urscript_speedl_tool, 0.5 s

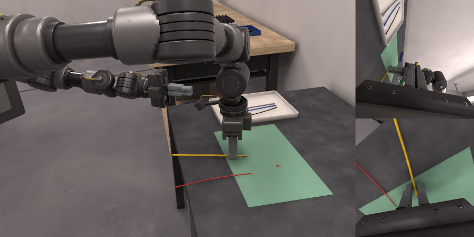R 108 480 706, 0 100 0, 19 0 98, 14. L 1 370 889, 92 0 -38, 0 -100 0, 3. Camera 494, -4 46 89, 100 8 0

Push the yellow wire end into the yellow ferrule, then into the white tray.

speedl(in_tool([-0.001, -0.002, -0.001, 0.00, 0.00, 0.00]), a=5) # right
rq_move(254) # right
speedl(in_tool([0.000, 0.000, 0.000, 0.00, 0.00, 0.00]), a=5) # left
rq_move(255) # left
